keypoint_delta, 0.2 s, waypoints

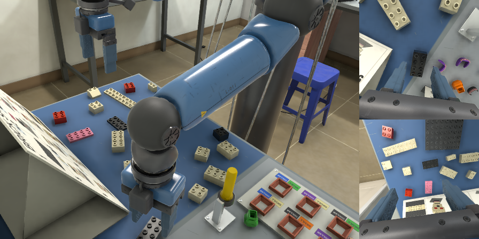R -181 354 714, 0 100 0, 69 0 -72, 94. L -17 484 340, 0 100 0, 89 0 -46, 52. Base. Camera 539, 4 59 80, 100 -7 0

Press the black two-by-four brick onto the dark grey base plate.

R500500500 L500506501500501501499501499 B500500500
